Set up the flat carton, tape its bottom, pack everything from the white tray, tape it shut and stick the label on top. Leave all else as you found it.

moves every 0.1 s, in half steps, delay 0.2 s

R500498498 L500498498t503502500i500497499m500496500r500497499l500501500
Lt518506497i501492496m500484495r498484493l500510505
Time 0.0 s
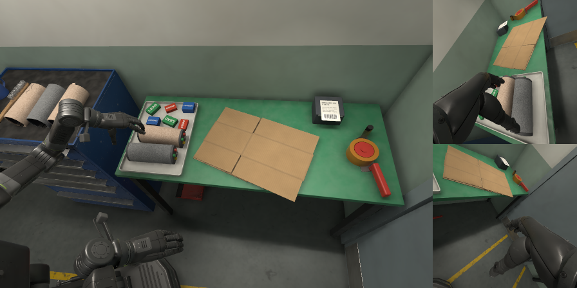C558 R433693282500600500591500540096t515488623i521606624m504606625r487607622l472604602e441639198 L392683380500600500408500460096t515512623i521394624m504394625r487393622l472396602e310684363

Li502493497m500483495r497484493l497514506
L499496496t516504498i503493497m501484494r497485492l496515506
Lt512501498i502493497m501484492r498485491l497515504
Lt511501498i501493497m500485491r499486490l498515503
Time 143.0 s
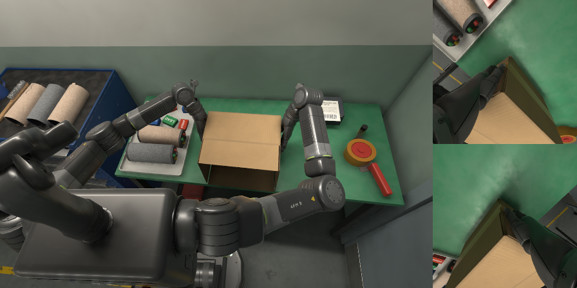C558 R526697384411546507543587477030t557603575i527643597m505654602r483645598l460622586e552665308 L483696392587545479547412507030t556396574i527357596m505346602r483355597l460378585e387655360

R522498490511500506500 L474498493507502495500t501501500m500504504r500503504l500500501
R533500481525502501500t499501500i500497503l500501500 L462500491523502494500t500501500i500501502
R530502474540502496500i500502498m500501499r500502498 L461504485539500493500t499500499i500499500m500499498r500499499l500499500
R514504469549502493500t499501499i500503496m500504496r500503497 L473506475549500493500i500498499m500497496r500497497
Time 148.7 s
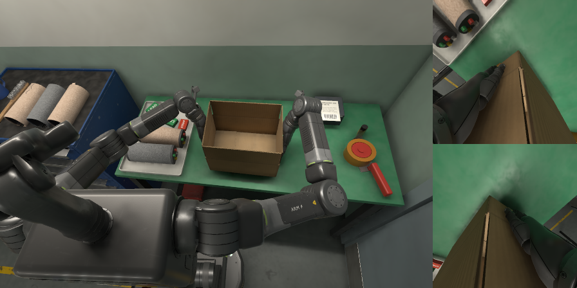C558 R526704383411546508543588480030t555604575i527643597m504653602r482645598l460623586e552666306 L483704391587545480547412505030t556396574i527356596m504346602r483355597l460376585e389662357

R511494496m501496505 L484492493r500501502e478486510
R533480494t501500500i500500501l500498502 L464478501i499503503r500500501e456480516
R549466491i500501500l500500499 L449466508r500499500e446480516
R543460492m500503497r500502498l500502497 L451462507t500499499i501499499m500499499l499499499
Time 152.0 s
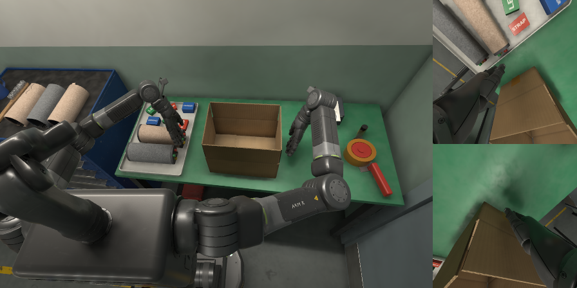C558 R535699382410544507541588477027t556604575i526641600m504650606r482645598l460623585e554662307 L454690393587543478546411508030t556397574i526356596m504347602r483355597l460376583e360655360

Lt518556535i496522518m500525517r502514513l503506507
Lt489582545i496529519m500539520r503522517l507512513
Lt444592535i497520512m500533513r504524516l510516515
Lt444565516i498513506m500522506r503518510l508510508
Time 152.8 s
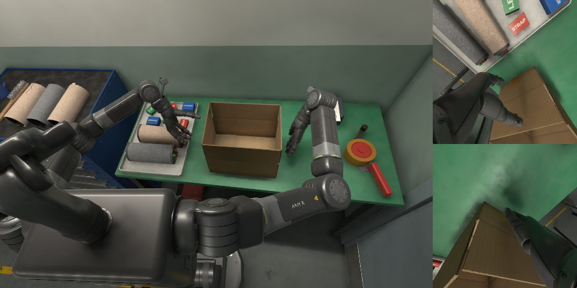C558 R535699382410544507541588477027t556604575i526641600m504650606r482645598l460623585e554662307 L454690393587543478546411508096t522508625i521393624m504392625r487386619l470393600e360655360

L469494496507510503500t495497501m500505500
L440488493516520507500t498497500i500505501m500505500r500505500
L413484492522530510500i500501500m500501500r500503500l500503502e438474494
L392478490525536512500t500487502i500506501m500502500l500502501
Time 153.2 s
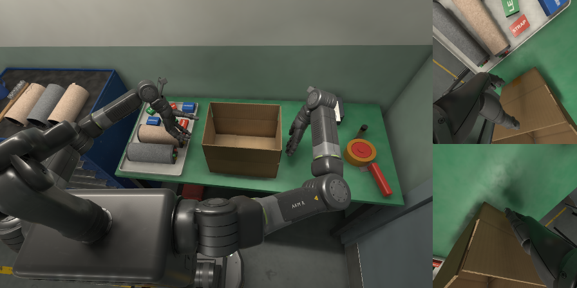C558 R535699382410544507541588477027t556604575i526641600m504650606r482645598l460623585e554662307 L452690393586544476547412505094t516507625i521399625m504397625r487398622l472398604e358654360

L386478489527540513500t500499500i500501500m500502500
L384478488527542513500t500494501i500505501m500504500
L386476487527542515500t500508498i500498499m500501500l500499499
L385476485527540515500t500504499l500500501
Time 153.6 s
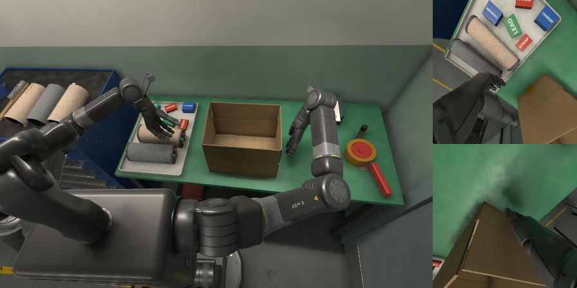C558 R535698382410544507541588477027t556604575i526641600m504650606r482645598l460623585e554662307 L432687391576555466552417480082t515498626i521403626m504400625r487401622l472401605e344649358

L383476486527540515500
L383476484528540517500e424468453
L381474482528540517500e425464447
L382474482526540519500e426466441
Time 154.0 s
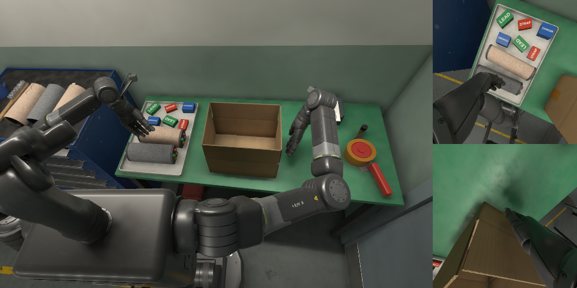C558 R535699382410544507541588477027t556604575i526641600m504650606r482645598l460623585e554662307 L409684388559570459550429450088t515504625i521402625m504401625r487401622l472401605e328644351

L384474481526540519500
R498498498 L384474481526540521500
L384474481525538522500
L388476481523538524500
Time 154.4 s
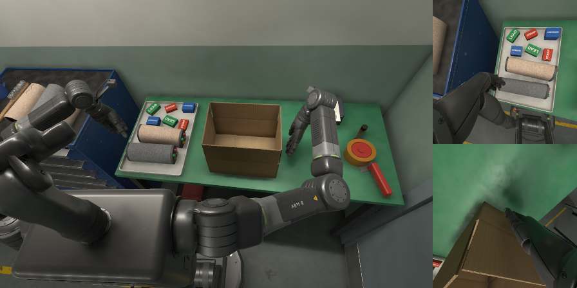C558 R535699382410544507541588477027t556604575i526641600m504650606r482645598l460623585e554662307 L384679385538584460540446426088t515505625i521401625m504401625r487401622l472403606e313638339

L394476479523536524500
L415480484518528519500
L443484488512518512500
L468492494505510507500
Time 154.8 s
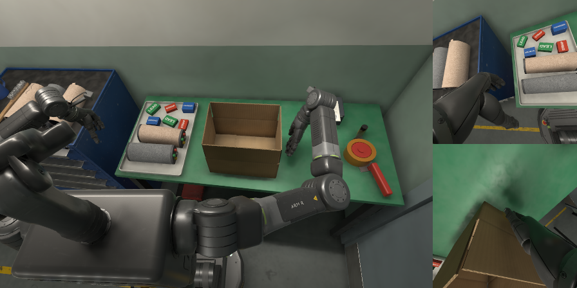C558 R535698382410544507541588477027t556604575i526641600m504650606r482645598l460623585e554662307 L361675382514594468526466410088t515505625i521401625m504401625r487401622l472403606e301634323

L489496498503504504500
L498500500
hold
hold
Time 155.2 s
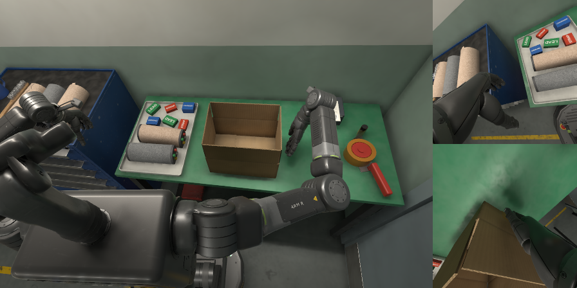C558 R535698382410544507541588477027t556604575i526641600m504650606r482645598l460623585e554662307 L353673381506596473519473406088t515505625i521401625m504401625r487401622l472403606e298632317

hold
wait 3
L500500500 B500499498
B501496488
B502491473
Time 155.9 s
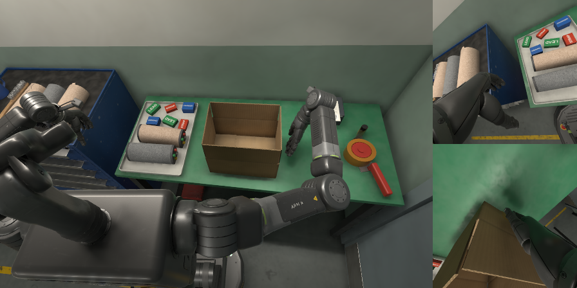C558 R535698382410544507541588477027t556604575i526641600m504650606r482645598l460623585e554662307 L353673381506596473520473406088t515505625i521401625m504401625r487401622l472403606e298632317

L504498499 B503485457
B504480445
B504477435
B504475430
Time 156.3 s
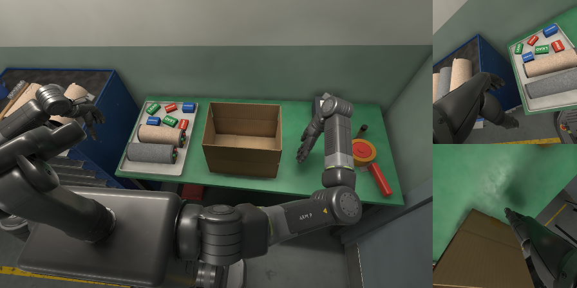C558 R548698372412544515539588473027t556604575i526641600m504650606r482645598l461623585e560662298 L367674388503596473511473404088t515505625i521401625m504401625r487401622l472403606e305632327

B504475429
B504476432
B504479439
B503483451
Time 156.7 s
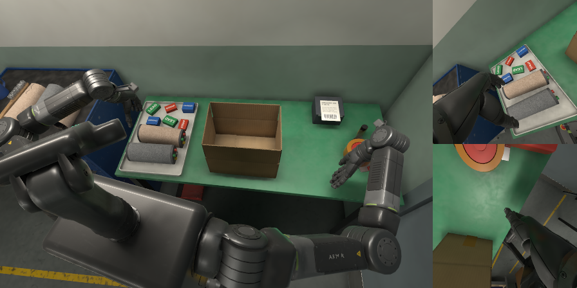C558 R577699346416544533532588466027t556604575i526641600m504650606r482645598l460623585e572662272 L403673399497596473491472404088t515505625i521401625m504401625r487401622l472403606e328632352

Rm500499500 B502487464
Rm500503496 B501493479
Rm500504495
hold
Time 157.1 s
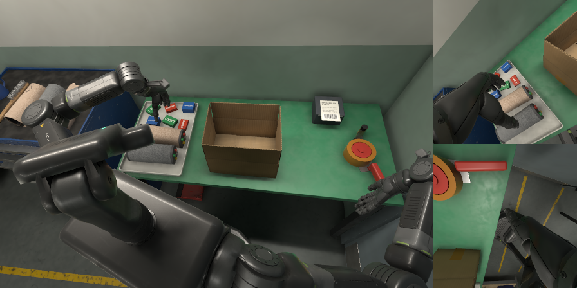C558 R592699326422543545527588462026t556604575i526641600m504648608r482645598l460623585e577662251 L427673402493596473478472406088t515505625i521401625m504401625r487401622l472403606e348632367

hold
hold
Rm500499500
Rm500503496
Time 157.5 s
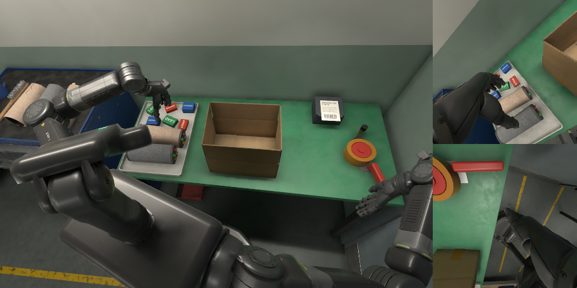C558 R591698326422544545527588461027t556604575i526641600m504650606r482645598l460623585e577662250 L426674403494596473477472407088t515505625i521401625m504401625r487401622l472403606e349632368

hold
hold
hold
L504504501495498505500
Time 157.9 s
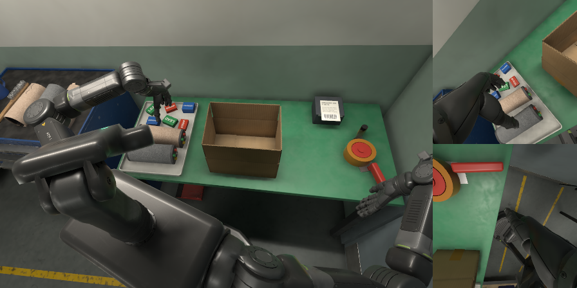C558 R592699326422544545527588461027t556604575i526641600m504650607r482645598l460623585e577662250 L427673402493596473477473407088t515505625i521401625m504401625r487401622l472403606e350632368

L515510501490496512500
L529520505484492523500
L540530507482488534500
L540546509490484543500
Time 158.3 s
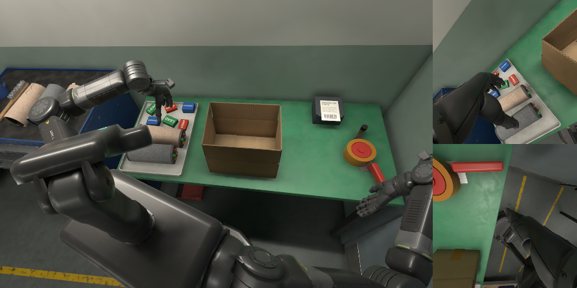C558 R591698326422544545527588461027t556604575i526641600m504650606r482645598l460623585e577662250 L429675402489594469481467407088t515505625i521401625m504401625r487401622l472403606e353633371

L530560510503484546500e601510548
L500562510520490543500e566500528
L466552513533500534500e518484509
L426550516533510514500e452484481
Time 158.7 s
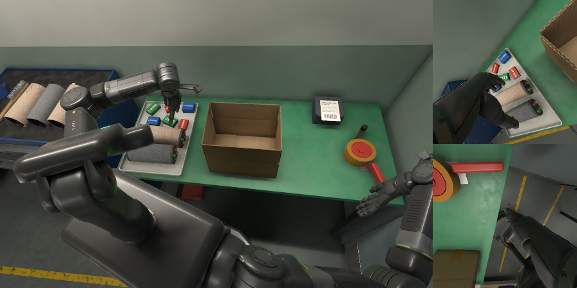C558 R592699326422544545527588461027t556604575i526641600m504650606r482645598l460623585e577662250 L435685404466586463501461408088t515505625i521401625m504401625r487401622l472403606e372636382

L400558521525516493500
L402566521507516470500
L420572517492516457500
L441564513485514452500
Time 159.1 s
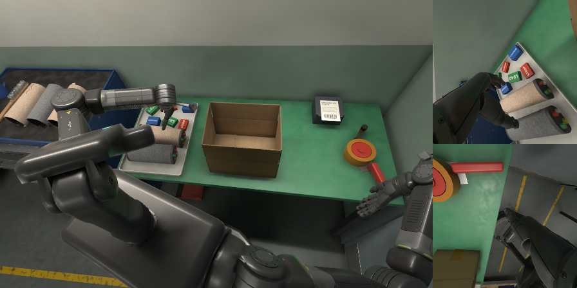C558 R592698326422544545527588462027t556604575i526641600m504650606r482645598l460623585e577662249 L420696409459590482497479402088t515505625i521401625m504401625r487401622l472403606e365634379

L455554511485512454500
L469536508489508461500
L481522506493504475500
L490508502495502487500
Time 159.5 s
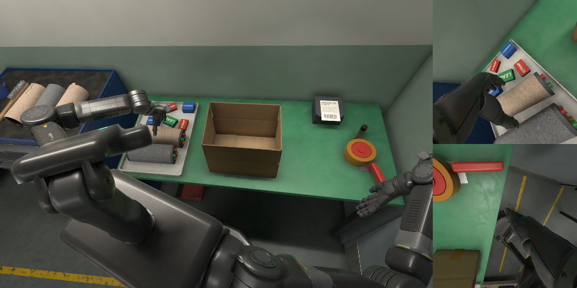C558 R591698326422544545527588461027t556604575i526641600m504650606r482645598l460623585e577662250 L410709411486596476481473406088t515505625i521401625m504401625r487401622l472403606e346635365

hold
hold
hold
hold
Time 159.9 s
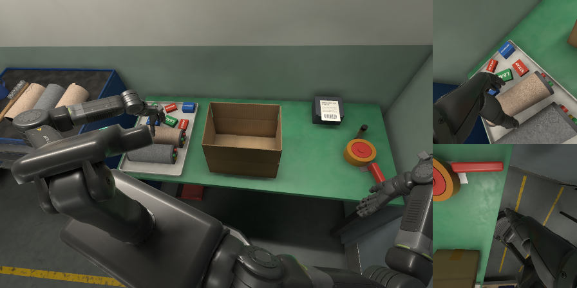C558 R591698326422544545527588461027t556604575i526641600m504650606r482645598l460623585e577662250 L408711412494596473477472407088t515505625i521401625m504401625r487401622l472403606e342634361

L515500495
L529506490
L529526490
L517546495
L506554499
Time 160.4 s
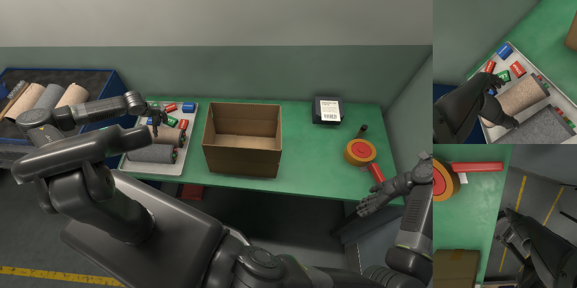C558 R591698326422544545527588461027t556604575i526641600m504650606r482645598l460623585e577662250 L412712410494596473477472407088t515505625i521401625m504401625r487401622l472403606e343635362

L502548500
L498542500
L498540498
L500530498
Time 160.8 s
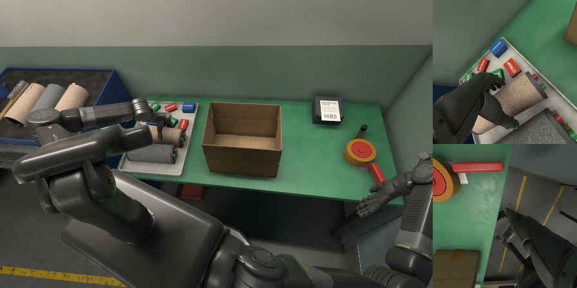C558 R591698326422544545527588461027t556604575i526641600m504650606r482645598l460623585e577662250 L413722410494596473477472407088t515505625i521401625m504401625r487401622l472403606e346638365

L500518500
L500508500
hold
hold
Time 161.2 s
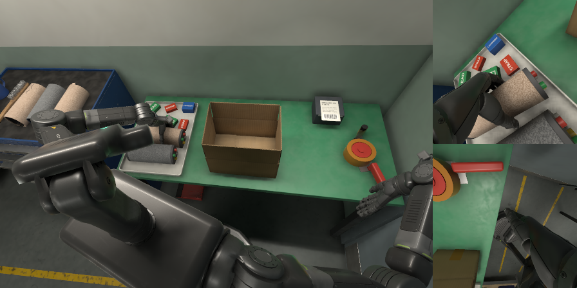C558 R591698326422544545527588461027t556604575i526641600m504650606r482645598l460623585e577662250 L413727410494596473477472407088t515505625i521401625m504401625r487401622l472403606e348641365

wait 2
Lt500498500i500504500m500503500r500502500l500503501
L498500500t500496500i500507500m500505500r500504500l500505502
Lm500505500l500505502
Lt500496500i500506500m500505500r500504500l500506501
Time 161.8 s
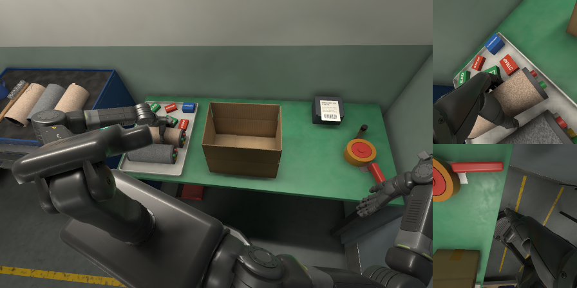C558 R591698326422544545527588461027t556604575i526641600m504650606r482645598l460623585e577662250 L413728410494596473477472407085t515504625i521404625m504403625r487402622l473406607e348641366

Lt500497499i500507500m500505500r500504500l499505500
Lt500496499i500507500m500505500r500504500
Lt500496500i500506500m500505500r500504500l499496499
Lt500494500i500506500m500505500r500504500l500494499
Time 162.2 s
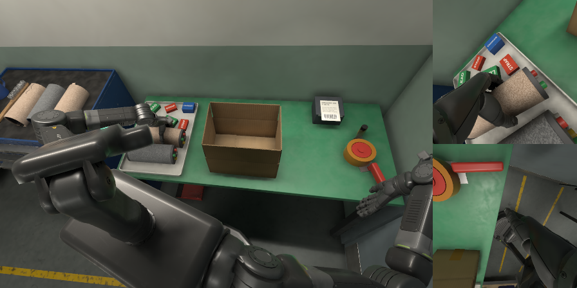C558 R591698326422544545527588461027t556604575i526641600m504650606r482645598l460623585e577662250 L413728410494596473477472407073t515498624i521412625m504409625r487407622l473415610e348641366

Lt500498500i500501500m500505500r500504500
Lm500505500r500505500
Lm500505500r500505500
Lt500489501i500505501m500501500r500508500
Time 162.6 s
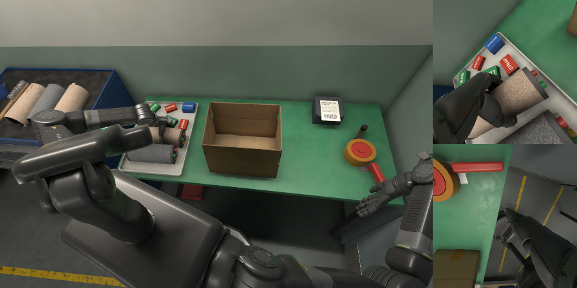C558 R591698326422544545527588461027t556604575i526641600m504650606r482645598l460623585e577662250 L413728410494596473477472407067t515497624i521415625m504415625r488412622l473411609e348641365

Lt501473498i500513499m500505499l500499500
Lt502459493i500520497m500509498
Lt503456492i500522497m500511498r500505499l499500500
L500496500t503456491i500523497m500512498
L500490502l500501500
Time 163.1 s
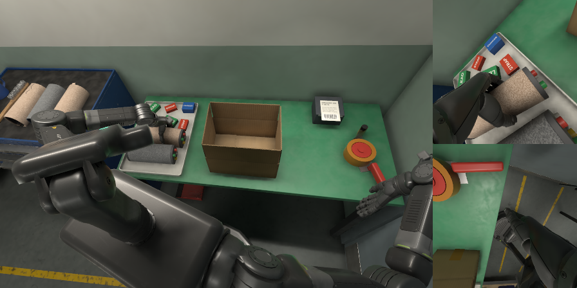C558 R591698326422544545527588461027t556604575i526641600m504650606r482645598l460623585e577662250 L413728410494596473477472407063t515495624i521417625m504416625r487416622l473411609e348641365

L500470502l500501500
L500438502i499524496l500502500
L502404500
L506378497500498498500
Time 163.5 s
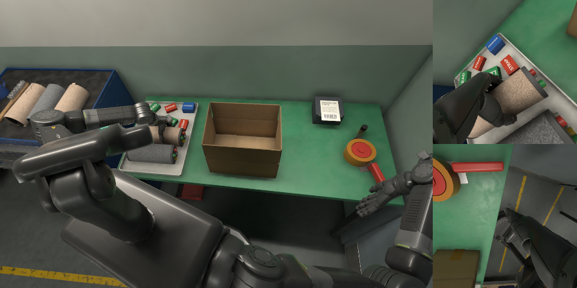C558 R591698326422544545527588461027t556604575i526641600m504650606r482645598l460623585e577662250 L413725410494596473477472407063t516494624i521416625m504415626r487415622l472412609e347640365

L517368491499496494500t502458491m500513497l500502500
L532372484494496489500
L547380479491496485500e501474504
L555384477491494483500e508476511
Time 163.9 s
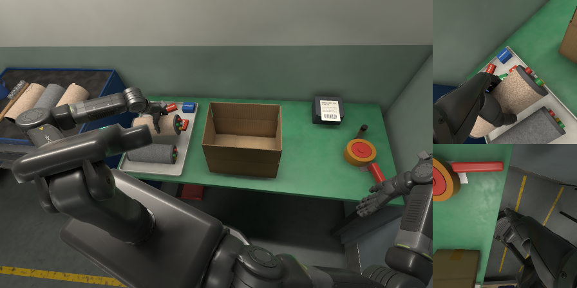C558 R591698326422544545527588461027t556604575i526641600m504650606r482645598l460623585e577662250 L415703409497596472478472406063t516493624i520416625m504415626r487415622l472415609e343635362

L560390474491494483500t501458491r501507500l500501500e516480517
L570396470489496484500e528486527
L580406469488500488500e538486540
L589414467489500494500e557484552
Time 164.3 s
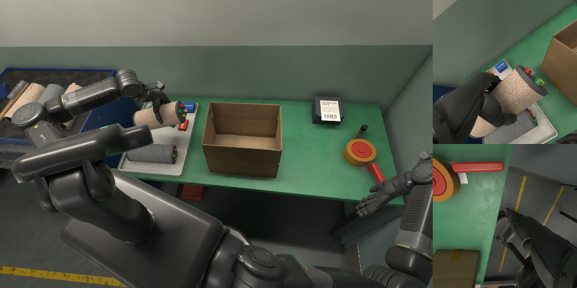C558 R591698326422544545527588461027t556604575i526641600m504650606r482645598l460623585e577662250 L427681404510594466478469408063t516493624i520416625m504415626r487415622l472416609e344630363

L599430465492502501500e577482563
L609440463493502507500e599474569
L615456460494504513500
L618464457497504519500
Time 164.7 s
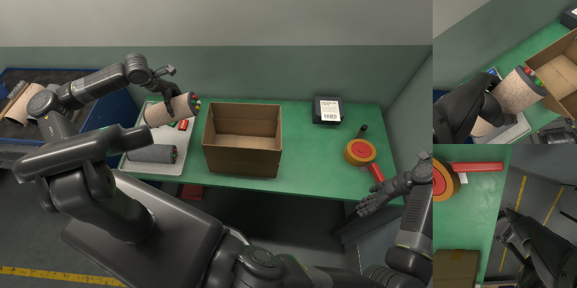C558 R591698326422544545527588461027t556604575i526641600m504650606r482645598l460623585e577662250 L445666397513591460476464410063t515493624i520416625m504415626r487415622l472416609e355628373

L620474455500504520500
L619482453502502522500
L619490451502500520500e655468521
L617496451503498516500e646476509
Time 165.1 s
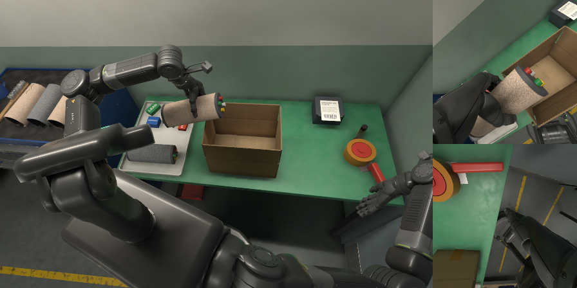C558 R592699326422544545527588461027t556604575i526641600m504650606r482645598l460623585e577662250 L468661389501591458479459411063t515493624i520416625m504415626r487415622l472416609e380622385

L613504452502498510500e638484496
L607510453503496504500e624494489
L588510461502496502500e599498485
L561504470e568498485
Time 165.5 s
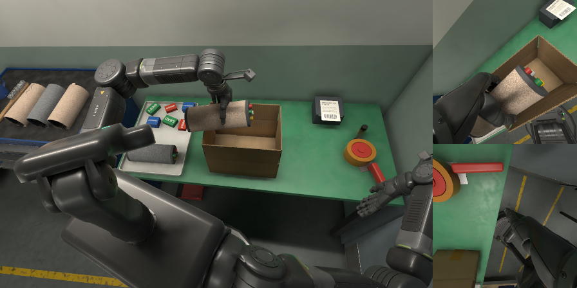C558 R592699326422544545527588461027t556604575i526641600m504650606r482645598l460623585e577661249 L492662380493591459484458411063t515493624i520416625m504415626r487415622l472416609e410618388

L533502483500498500500e539500491
Le517498495
L500494498
hold
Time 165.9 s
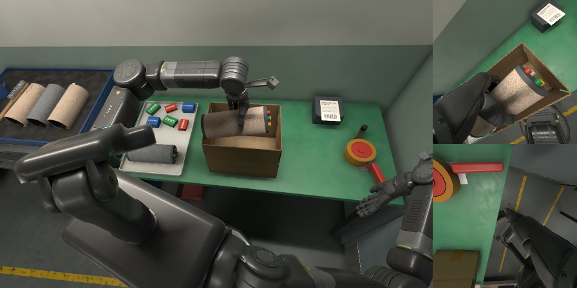C558 R592699326422544545527588461027t556604575i526641600m504650606r482645598l460623585e577661249 L504664374493591459486459410063t515493624i520416625m504415626r487415622l472416609e424618385

hold
hold
hold
hold
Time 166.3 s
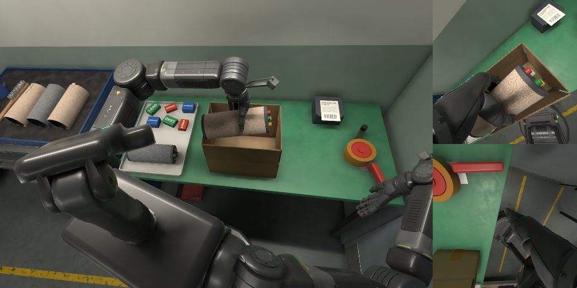C558 R592699326422544545527588461027t556604575i526641600m504650606r482645598l460623585e577662249 L504664374494591459486459410063t515493624i520416625m504415626r487415622l472416609e425618385

L494492499
hold
hold
hold
L500500498496500503500
